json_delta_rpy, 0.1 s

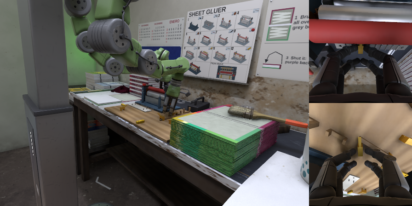R 459 -62 891, -9 15 -98, -83 -56 -1, 19, tips 18 -17 146, 18 18 147, -18 18 147, -18 -18 147. L 613 102 949, 33 3 -94, -3 100 2, 11, tips 18 14 146, 18 -14 146, -18 -8 144, -18 7 144. Base. Camera -251 -766 1185, 63 74 -25, 77 -64 5

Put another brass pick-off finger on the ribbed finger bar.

{"right": {"grip": 0.16}, "left": {"grip": 0.08}}
